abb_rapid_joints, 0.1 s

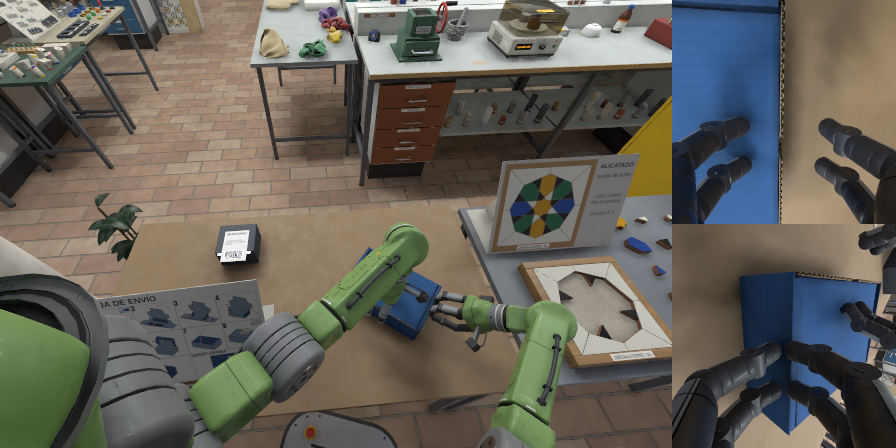R joints 25 -31 71 43 80 -109 -65, 456 -178 82, 24 67 -70, 22 66 72, 2, tips 18 -9 147, 18 9 146, -18 9 146, -18 -10 147. L joints -33 -7 68 32 46 -126 55, 429 -33 94, -12 5 -99, -92 36 13, 54, tips 18 35 146, 18 -35 146, -18 -35 146, -18 35 147. Torso joints 792. Base. Camera 103 16 832, 60 14 -79, 22 -97 0
T_ROB_R: MoveAbsJ [25.3,-30.9,70.9,43.5,80.3,-108.8,-64.8], vmax, fine, tool0;
T_ROB_R: g_MoveTo 2.4;
T_ROB_R: Set_thumb [18.3,-9.4,146.8];
T_ROB_R: Set_index [18.4,9.0,146.2];
T_ROB_R: Set_middle [-18.4,9.3,146.2];
T_ROB_R: Set_ring [-18.4,-9.7,146.6];
T_ROB_L: MoveAbsJ [-32.6,-7.1,68.1,32.4,45.7,-125.7,55.5], vmax, fine, tool0;
T_ROB_L: g_MoveTo 53.8;
T_ROB_L: Set_thumb [18.5,34.8,146.4];
T_ROB_L: Set_index [18.4,-35.0,146.2];
T_ROB_L: Set_middle [-18.4,-35.0,146.4];
T_ROB_L: Set_ring [-18.4,34.9,146.7];
Set_torso [791.7];
Set_base [0.0,0.0,0.0];

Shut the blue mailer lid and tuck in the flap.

T_ROB_R: MoveAbsJ [24.8,-30.3,70.2,42.8,79.4,-108.5,-64.5], vmax, fine, tool0;
T_ROB_R: g_MoveTo 2.8;
T_ROB_R: Set_thumb [18.3,-9.8,146.5];
T_ROB_R: Set_index [18.4,9.9,146.7];
T_ROB_R: Set_middle [-18.4,-7.5,138.7];
T_ROB_R: Set_ring [-18.4,-9.6,146.1];
T_ROB_L: MoveAbsJ [-32.6,-6.8,67.9,32.2,45.7,-125.7,55.5], vmax, fine, tool0;
T_ROB_L: g_MoveTo 54.4;
T_ROB_L: Set_thumb [18.5,34.2,146.4];
T_ROB_L: Set_index [18.4,-35.3,146.7];
T_ROB_L: Set_middle [-18.4,-35.5,147.3];
T_ROB_L: Set_ring [-18.4,34.6,146.8];
Set_base [0.1,0.1,0.0];
